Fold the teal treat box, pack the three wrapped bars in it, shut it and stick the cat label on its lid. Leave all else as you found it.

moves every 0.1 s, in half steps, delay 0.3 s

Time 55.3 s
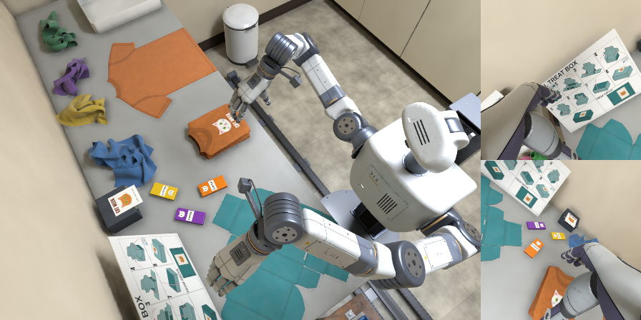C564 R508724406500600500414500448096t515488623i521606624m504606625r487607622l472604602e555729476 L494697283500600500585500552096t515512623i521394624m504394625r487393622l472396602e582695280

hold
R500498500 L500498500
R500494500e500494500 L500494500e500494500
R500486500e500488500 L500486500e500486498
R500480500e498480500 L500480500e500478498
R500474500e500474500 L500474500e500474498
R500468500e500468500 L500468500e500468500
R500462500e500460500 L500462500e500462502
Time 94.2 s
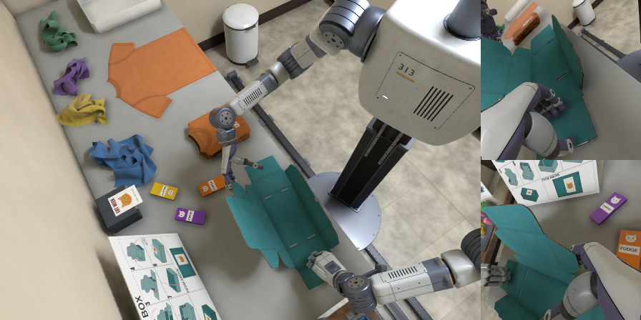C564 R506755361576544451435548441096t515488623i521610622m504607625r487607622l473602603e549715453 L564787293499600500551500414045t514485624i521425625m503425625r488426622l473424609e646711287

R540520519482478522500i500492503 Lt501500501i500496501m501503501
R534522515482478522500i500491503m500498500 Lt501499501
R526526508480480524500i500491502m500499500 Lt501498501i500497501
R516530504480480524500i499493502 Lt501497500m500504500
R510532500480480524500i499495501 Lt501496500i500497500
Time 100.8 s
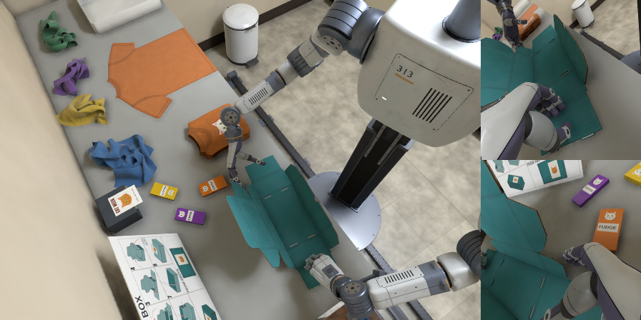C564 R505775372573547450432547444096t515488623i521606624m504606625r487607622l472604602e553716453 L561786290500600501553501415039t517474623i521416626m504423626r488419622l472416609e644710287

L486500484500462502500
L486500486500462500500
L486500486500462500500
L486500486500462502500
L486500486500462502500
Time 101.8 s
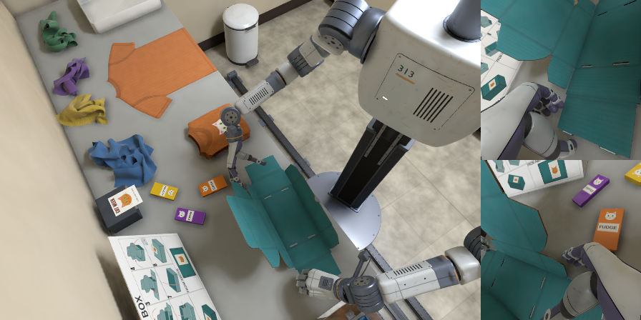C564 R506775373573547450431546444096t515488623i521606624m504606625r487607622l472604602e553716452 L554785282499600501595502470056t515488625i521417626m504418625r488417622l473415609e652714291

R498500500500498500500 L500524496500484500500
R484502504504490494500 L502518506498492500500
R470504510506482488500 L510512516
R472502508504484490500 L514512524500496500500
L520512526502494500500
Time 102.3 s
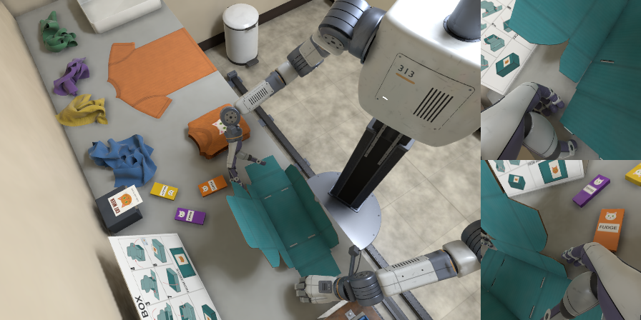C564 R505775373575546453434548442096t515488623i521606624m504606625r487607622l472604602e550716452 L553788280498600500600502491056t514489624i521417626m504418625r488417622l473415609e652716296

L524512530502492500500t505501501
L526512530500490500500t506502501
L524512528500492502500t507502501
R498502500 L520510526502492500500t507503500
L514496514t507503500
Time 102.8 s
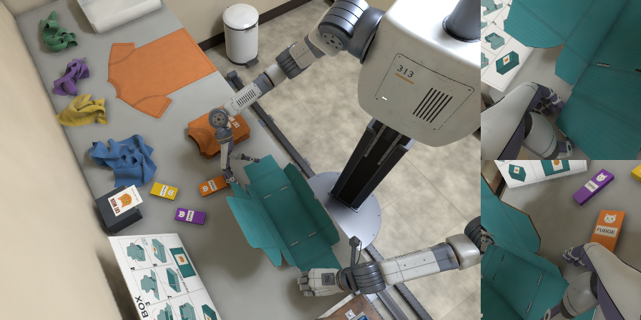C564 R502775374580544459440552439096t515488623i521606624m504606625r487607622l472604602e543716450 L556788286499600500600501497054t512487624i521417626m504418625r488417622l473415609e658719300

L506478504502500502500t507503500
L504468500502512504500t501501500
L508470506502526506500t497499500
L510474510502534506500t496499500
L510476512504536506500
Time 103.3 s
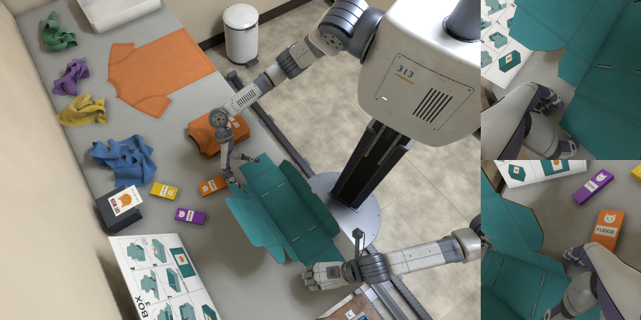C564 R501775374580544459440552439096t515488623i521606624m504606625r487607622l472604602e543716450 L559784289498600501600502497057t519490624i521417626m504418625r488417622l473415609e663719301

L508478512504536506500
L508478512504534506500
L510478512504534506500
L510476512504536506500
L510478512504536504500
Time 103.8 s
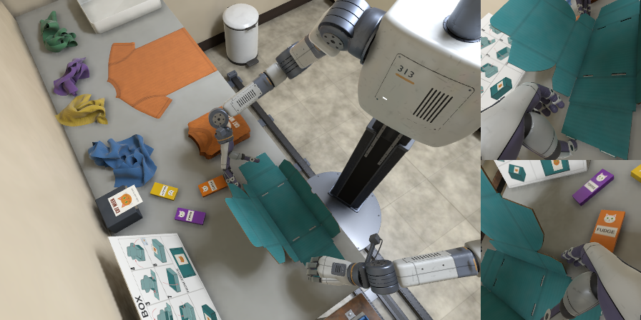C564 R501775374580544459440552439096t515488623i521606624m504606625r487607622l472604602e543716450 L561778292493600505594508466056t515489624i521417626m504418625r488417622l473415609e665712292

L508476512504534504500
L508478512506534506500
L508478512506536506500
L508476512504536506500
L508476512502534506500
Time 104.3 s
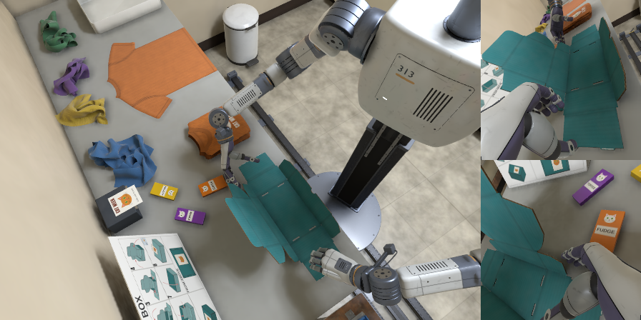C564 R501775374580544459440552439096t515488623i521606624m504606625r487607622l472604602e543716450 L564771296490599511577515438056t515489624i521417626m504418625r488417622l473415609e663709286

L510478512504534504500
L506478516504532504500
L483482542498522500500e472496492
L461488571490508496500
L449492589488500492500
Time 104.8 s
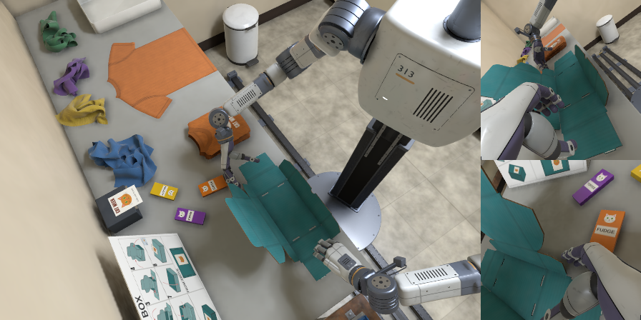C564 R501775374580544459440552439096t515488623i521606624m504606625r487607622l472604602e543716450 L566765300489598518553521418056t515489624i521417626m504418625r488417622l473415609e659707283

L445490593488500492500
L445490591488500494500
L447492589488500494500
L451506583488500494500
L457524575490500494500
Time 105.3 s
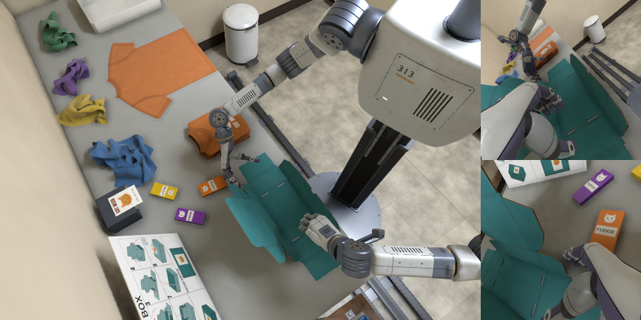C564 R501775374580544459440552439096t515488623i521606624m504606625r487607622l472604602e543716450 L553762322496600508550509414056t515489624i521417626m504418625r488417622l473415609e645710286

L471554550494498496500
L488578520
L500594504
L502590498
L502566500
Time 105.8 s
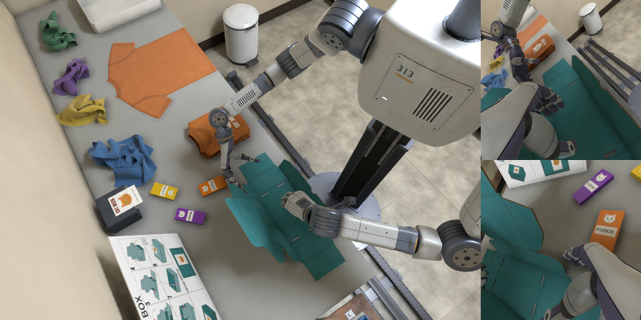C564 R501775374580544459440552439096t515488623i521606624m504606625r487607622l472604602e543716450 L544773337501600501551500414056t515489624i521417626m504418625r488417622l473415609e632714296

L500538500
L500528500
L502530500
L504530498498500500500
Lt499497500
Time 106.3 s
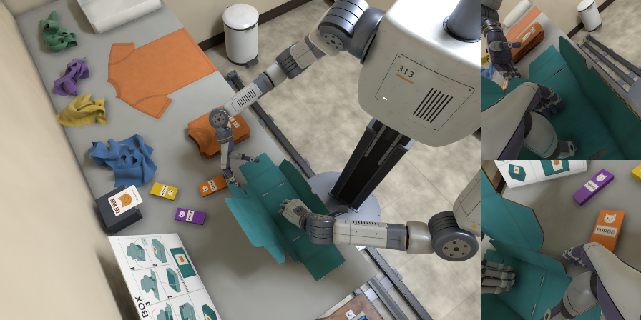C564 R501775374580544459440552439096t515488623i521606624m504606625r487607622l472604602e543716450 L544787337500600501551501414057t516490624i521418626m504418625r488417622l473415609e630717301

hold
Lt499495500
Lt498495501i499497500m500498501
Lt498494501i499496500
R496500500 Lt498494501
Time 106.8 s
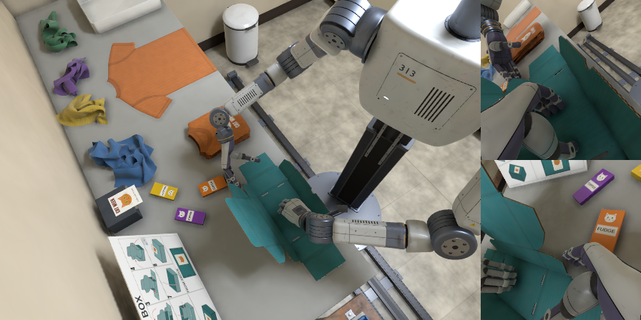C564 R502775374580544459440552439096t515488623i521606624m504606625r487607622l472604602e543716450 L544787338499600501551501414057t516492624i521420625m504419625r488417622l473415609e630717302

R496500502 Lt498493500i499496500
Li499496500m500498501
Lt497492500i499495500
R496502498 Lm500498501
Lt497492500
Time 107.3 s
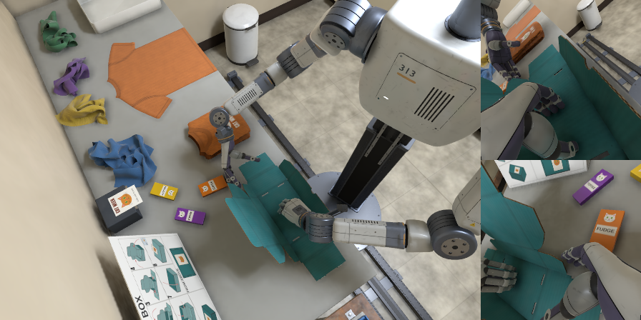C564 R502775375580544459440552439096t515488623i521606624m504606625r487607622l472604602e543715450 L544787337500600500551500414058t516491624i521419625m504418625r488417622l473415609e630717301

R498502492502500498500
R504498482502498498500 Lt496491500
R514494484502496498500 Li500497501
R528490504500498498500
R540490519 Lt496490500
R546492517 Lt496490499
R546494503
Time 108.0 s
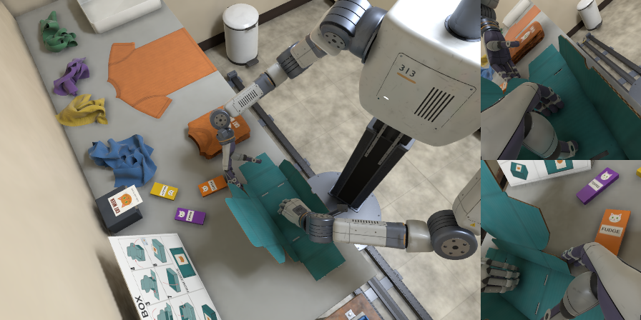C564 R505774373581544461442553438096t515488623i521606624m504606625r487607622l472604602e545715452 L544787337500600500551500414058t516490625i521418625m504418625r488417622l473415609e630717301

R544498491i500498501
R540500481 Lt495490499
R536502475 Lt495489499m500499501
R529502466
R519504460
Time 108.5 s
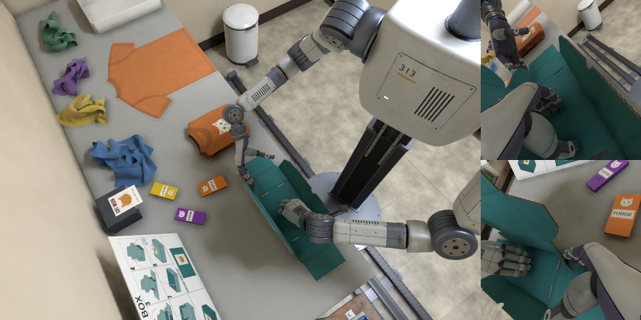C564 R517771375581544460441553439096t515488623i521606624m504606625r487607622l472604602e555714457 L544787337499600501551501414058t516490624i521417626m504417625r488417622l473415609e630717301

R509504454502502500500 Lt495489499
R501504448504506502500i501499500 Lt495488499
R499508448508512504500
R501510454514522506500
R503508466512524506500i501502500
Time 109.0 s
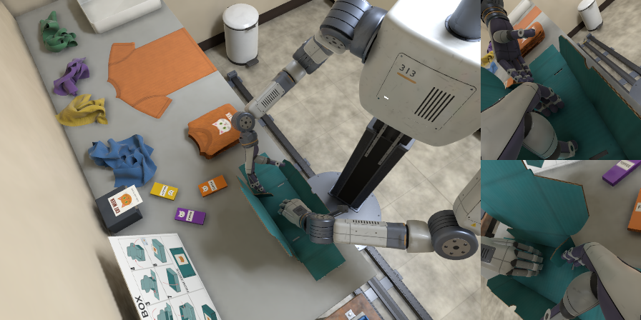C564 R524772365580544459440553440096t515488623i520605625m504606625r487607622l472604602e557716453 L544787337499600501551501414057t515489624i521417626m504417625r488417622l473415609e630717301

R500504482506514504500 Lt498494500i500498500
R494500512500498500500i501502499 Lt499496501m499499501
R487492554492482494500 Lt500497501
R481490578486474496500t500510501i499487501m500489500r500489500l500492504 Lt501499501i501498500
R477492572484476504500t500512501i499483501m500488500r500488500l500491505 Lt501500501
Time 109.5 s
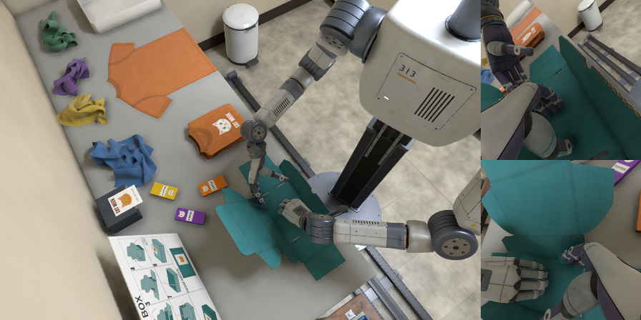C564 R525773356572551452430554453096t515488623i522605624m504606625r487607622l472604602e562718450 L544787337499600501551501414051t512483623i521417626m504417625r488417622l473415609e630717301

R481496552484478516500t500514501i499485501m500488500r500489500 Lt502500501
R488500530486482526500t500513500i500488500m500488500r500489500l501493503e512492512 Lt502501501i500497500
R494502516486484530500t500513500i500487500m500488500r500489500l501491503
R498502510486486530500t500512500i500488500m500488500r500489500l500490502 Lt502502500
R498502510488486532500t500511500i500488500m500488500r500488500l500487501 Lt502503500
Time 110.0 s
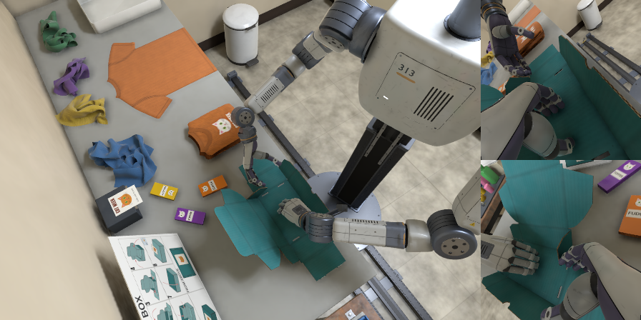C564 R521771373577551462439543434073t515502624i521588625m504592625r487594622l472595607e558712459 L543787338499600500551500414051t513485624i522418625m504418625r488417622l473415609e630717301

R498504510488486532500t500510500i500488500m500488500r500488500l500489500 Lt503504500
R498502508486486532500t500509500i500488500m500488500r500488500l500490499 Lt503504501m499497501
R500502510486486532500t500509500i500489500m500488500r500487500l500490500
R500502508486486532500t500510500i500494500m500488500r500487500l500489500 Lt504505501
R502504510486484530500t500511500i500496500m500495500r500494500l500488500 Li499498500m500496501
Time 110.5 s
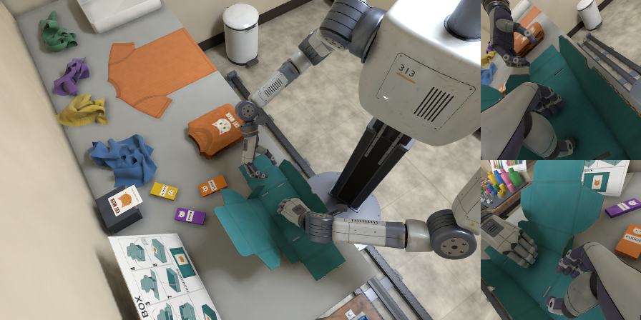C564 R520772377565567464440515422035t515520624i521568625m504572625r487574622l473577610e564711461 L543787338499600500551501414052t513486624i521418625m504419625r488417622l473415609e630717302

R502502510486484530500t500504500r500495499l500493500 Lt505506501
R504500510486482530500t501507498i500494499m500497499l500496500 Lt505507501i499498501
R506498510486480528500t500503500i500499500m500497500r500498500
R508496512488478528500t500508498i500496499m500498499 Lt505508501m499495502
R510494512488476526500t499500500i500502500m500499500 Lm499496501
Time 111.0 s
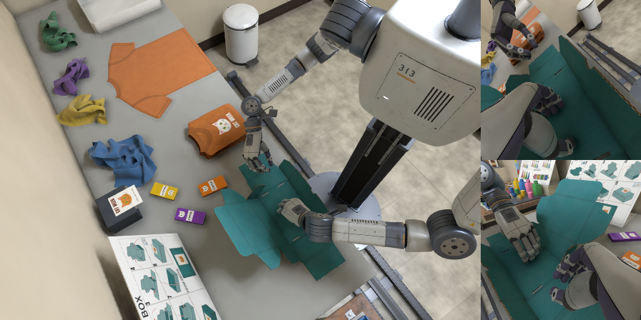C564 R521772380549578461451488414013t515532625i521558626m504561625r487560622l473562609e570710462 L543787338499600500551500414052t514486624i521417625m504419625r488417622l473415609e629717302

R514494512488474524500i500502500 Lt506509501
R514492514488472522500t500497501
R516490514488472520500 Lt506510500
R516490512490470520500 Li499497500
R518488512490470520500 Li499497499
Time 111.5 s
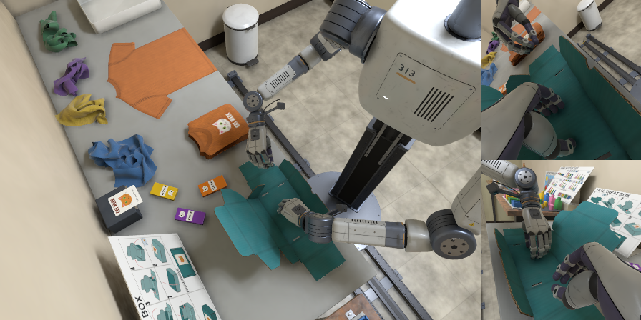C564 R524770384537584461477467408007t515536624i521557625m504558625r487559622l473561609e572708463 L543787338499600500551501414053t514486625i521418626m504417626r488417622l473415609e629717302

R518488512490470520500 Lt506511500
R518488514490470520500 Lm500497500
R518488512490470520500 Lt507511500i501501500
R518488512490470520500 Lm500496501
R520490512490470520500 Li501502500
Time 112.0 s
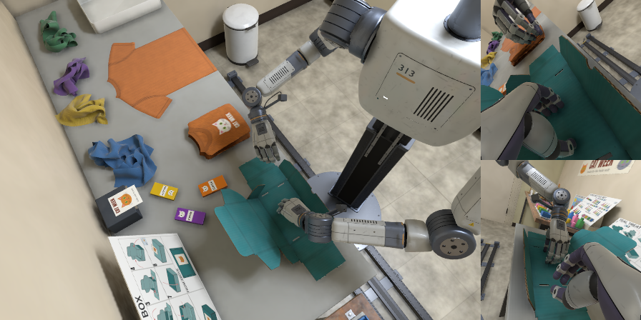C564 R529767388531587461510456411008t515535624i521558625m504558625r487559622l473561609e571706467 L543787338499600500551501414056t514487624i520416625m504418625r488417622l473415609e629717302

R520490512490470520500
R532500516488476514500 Li500503500
R556526527486488502500 Lt506511500
R564556529482496492500 Lt506511501i500503501
R548578519480500488500 Li500503501
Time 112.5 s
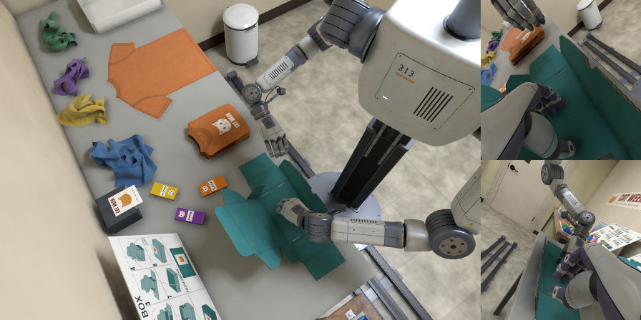C564 R534764392525588460542453423008t515535624i521558625m504558625r487559622l473561609e571703470 L542787338499600500551500414056t515488624i521416625m504418625r488417622l473415609e629717302

R520588502482500488500 Lm499496501
R488584486 Lt504508500i500502500m499498500
R464562473 Lt501497500i500503500m500502500
R450526469m500501500 Lt501490499i500505500m500504500
R445506463 Lt500479497i500507499m501505499
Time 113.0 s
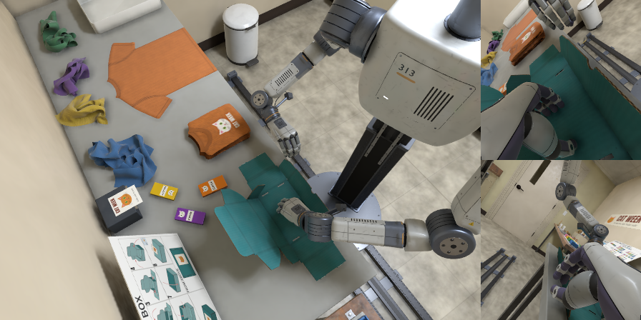C564 R545781397532578447541438433008t515535624i521558625m504558625r487559622l473561609e572710461 L542787338499600500551500414057t515488625i521417626m504416626r488417622l473415609e629717302

R445500461l504497499 Lt501479497i501508499m501505499
R453496461506500500500l505497499 Lt501483498
R461492459512500504500r499500500l505497499 Lt501490500i501507500m500500501
R467486457518502508500l505497499 Lt501496500i501505500m500498500
R473482452522502512500l506496499 Lt500500501i501503501
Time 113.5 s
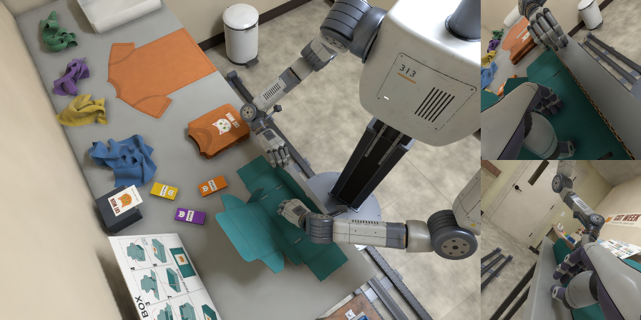C564 R534786388532578447541438433008t515535624i521558625m504559625r488558622l470562610e562715455 L543787337499600500551501414051t515485624i520417625m504421624r488417622l473415609e630717301

R483480448526502516500r498506502 Lt500502501i501501501
R493478442530500518500r497509503l510494498 Lt501503501i501499501m500498501
R507480440530502520500l513493498
R521486440532502520500m499505502r497512503l513493498 Lt501500500
R533498450530502518500m499504502r500502500l503500500 Lt501501500
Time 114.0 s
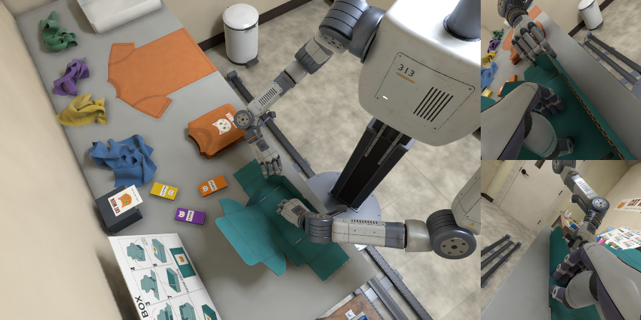C564 R527783378524590463547456423007t515535624i521558625m505556624r489551619l465565610e559715455 L543787337499600500551501414049t514485624i520423625m504420624r488417622l473415609e630717301

R539504461524502514500r501499499l498503501 Li501495500
R538508473514500510500i500502501m500499500r502497499l497503501
R534508489506500504500i500503501r501498500l497502500
R526508498l498500500
Ri500503501
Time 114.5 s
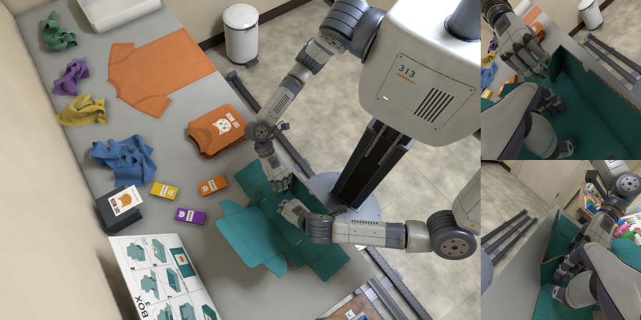C564 R535782366508599487551484415008t515535624i521556625m504559626r487560622l475560609e561716454 L543787337499600500551501414050t514486623i520423625m504419625r488417622l473415609e630717302

R484498506496500498500
R446492517492500494500
R422488533488500492500t500489500i500513500m500511500r500509500l500511500 Lt501502501
R421486551486500492500t500477500i500519499m500523500r500523500l501517501e466486515
R429486565490500494500t500468500i500526500m500528500r500529500l498528499
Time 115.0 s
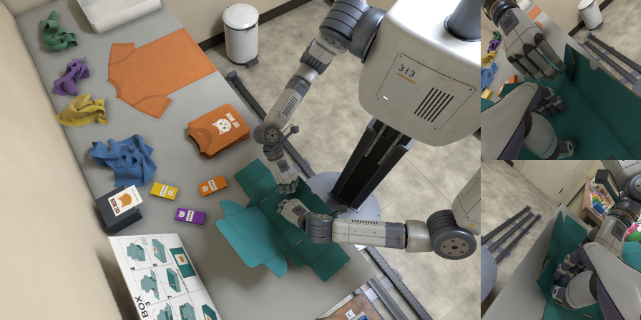C564 R537782367508599486551484415009t515535624i521560626m504558625r487559622l472561609e560715455 L543787337499600500551501414050t514486623i521422625m504419625r488417622l473415609e630717302

R435486567500500500500t500466500i500534499m500531501r501529501l497531494
R437486567508500504500t500475498i500527498m500523500r500524500l500523493
R437488567512500506500t500486498m500517499r500516499l502513494
R449490553510500504500r500509499
R474496526r500504499
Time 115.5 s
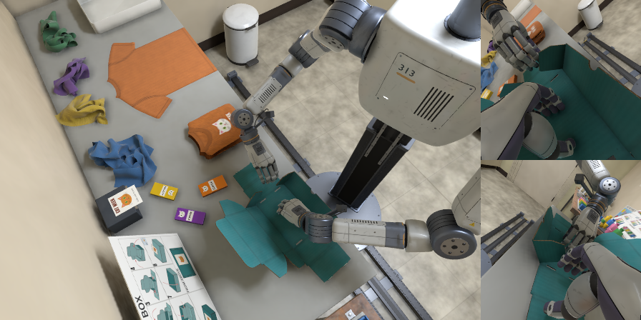C564 R517778382512597480550477417085t515496625i521598626m504594627r488594623l470596606e552710461 L543787337499600500551501414050t514486624i521422625m504419625r488417622l473415609e629717302

hold
hold
hold
hold
hold
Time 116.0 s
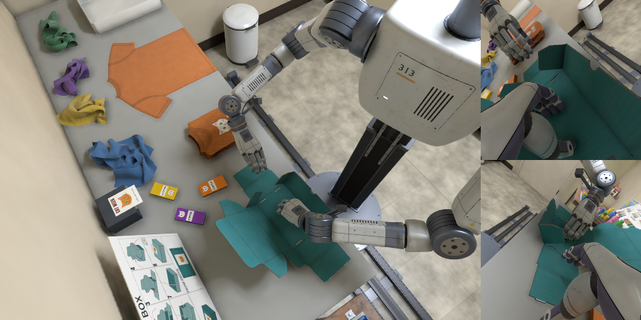C564 R509776391509598485551482416096t515488623i521606624m504606625r487607622l472604602e548707464 L543787337499600500551500414051t514486624i521422625m504419625r488417622l473415609e629717302

hold
hold
hold
R498502498
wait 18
Rm500499500
Ri498500500m500485500r500492501l500499501
Ri496500500m500459488r500462497l501480507
Ri495500500m502446464r502438471l505449499
Rm503458453r502448450l507439471
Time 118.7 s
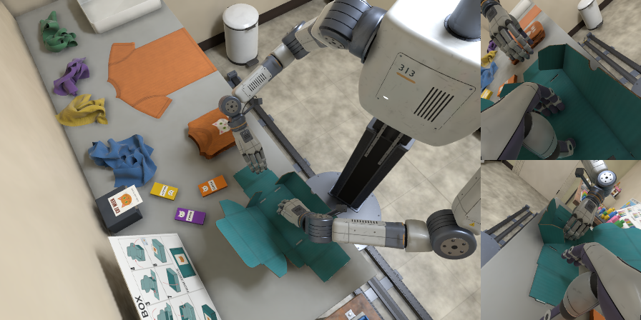C564 R509777391509598485551482416096t515488623i520606624m504601626r488605622l472604603e548707464 L543787337499600500551500414051t514486624i521422624m504419625r488417622l473415609e629717302

Rm502481464r503475455l505461452
Rm501495484
Rm500499495l500500486
Rr500501495l500500495
Rl500500497
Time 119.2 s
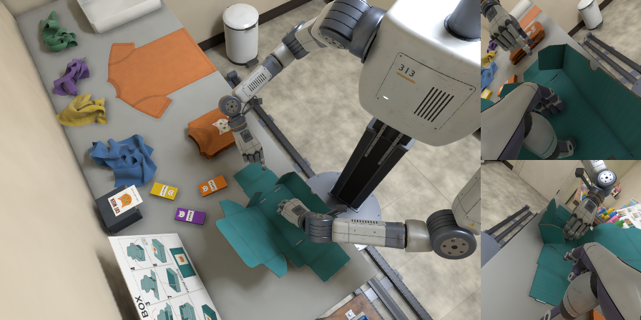C564 R509777391509598485551482416071t515488623i516605624m506544576r490539571l479539565e548707464 L543787337499600500551500414051t514486624i521422624m504419625r488417622l473415609e629717302

Rr500500498l501500498
Rr500500499l500500499
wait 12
R484518484500494500500t500504501i500498501
R472536472500488500500t500515501i500488501
R465542465500484500500t500515499
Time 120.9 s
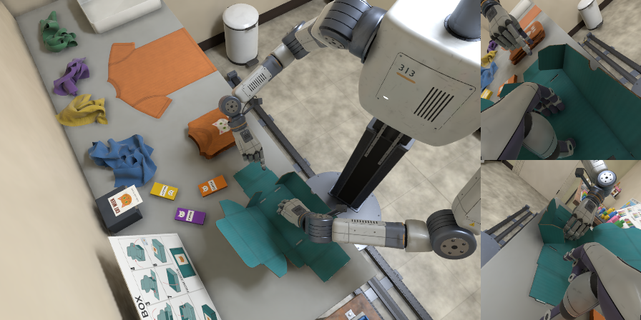C564 R509777391509598485551482416071t515488623i516605624m506543574r490540566l478539559e548707464 L543787337499600500551500414051t514486624i521422624m504419625r488417622l473415609e629717302

R466538469500486500500t500512496i500488496
R478524480502492500500t500510490i500488487
Rt500511484i500487483
R498502500t500505491i500495491
Rt500505492i500497494
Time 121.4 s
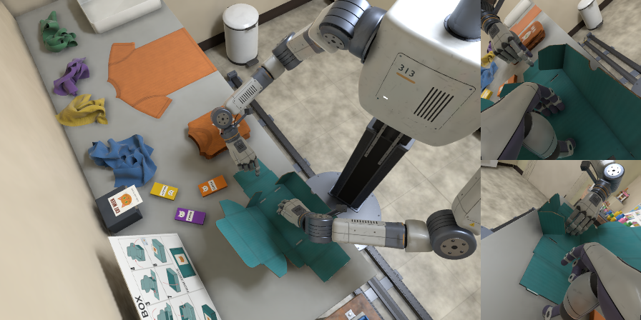C564 R503785384511598486559482422045t515506621i516588623m506543574r490540566l478539559e538712453 L543787337499600500551500414051t514486624i521422625m504419625r488417622l473415609e630717302

Rt500505498i500496500m500500499r500500499
Rt500502498i500499498m500501500r499500500
Rt500505500i501495498m500500499r500500499l501501499
Rt500498500i500502500m500500501r500500501l501500500
Rt500499499i500502500
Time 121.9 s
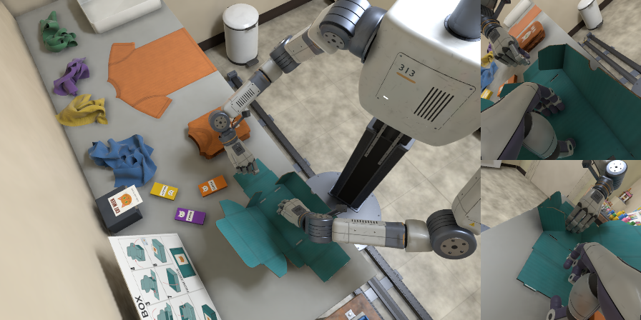C564 R502785384511598487560483422028t516517608i516576609m506543574r490540566l478539559e538712453 L543787337499600500551500414051t514486624i521422624m504419625r488417622l473415609e629717302

Rl500500501
hold
R498504498
R496520500r500500499
R496534500
R498532500
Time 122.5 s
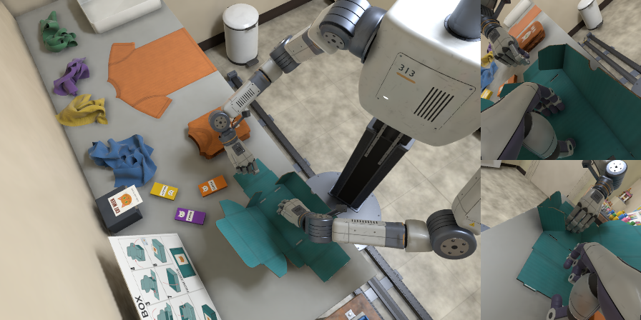C564 R502785384511598487560483422029t516517607i516578608m506544575r490540567l479539560e538712453 L543787337499600500551500414051t514486624i521422624m504419625r488417622l473415609e629717302

R498520498
R498510498
hold
hold
R506502490t500499500
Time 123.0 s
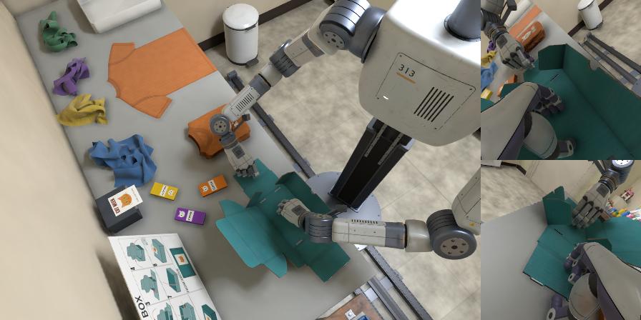C564 R502791384511599487560483422029t516517607i516578608m506544575r490540566l479539560e538713450 L543787337499600500551500414051t514486624i521422624m504419625r488417622l473415609e629717302

R512502482
R508504484
R502502492498500500500
R500492494492500494500
R500482496486498490500
R500474494486498490500t500502500
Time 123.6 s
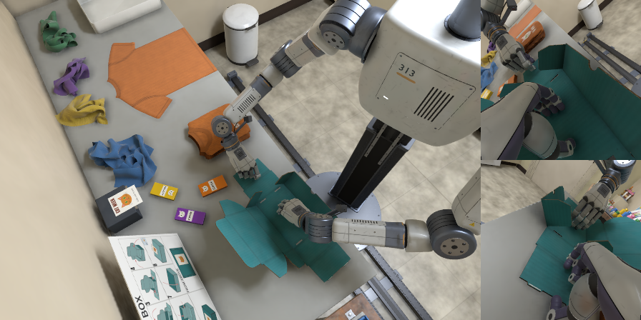C564 R504791383510599487560483421031t516515607i516578608m506544575r490540566l479539560e538714450 L543787337499600500551500414051t514486624i521422624m504419625r488417622l473415609e629717302

R502472494488500490500t500503499
R506472490
R510472484t499504498
R514470478
R518470474
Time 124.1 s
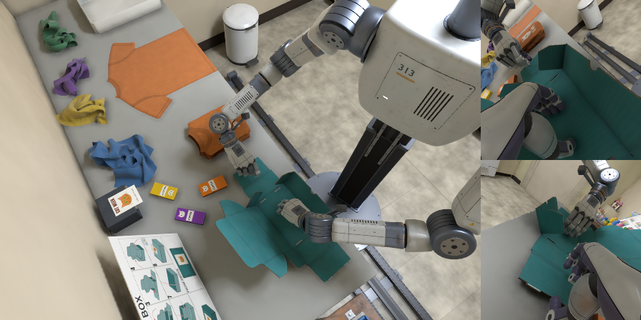C564 R504785382517596477558472424031t517515608i516578608m506544575r490540566l479539560e538713451 L543787337499600500551500414051t514487624i521423624m504419625r488417622l473415609e630717302

R522474468
R527478462t499503499
R531486454
R531494454
R520500468
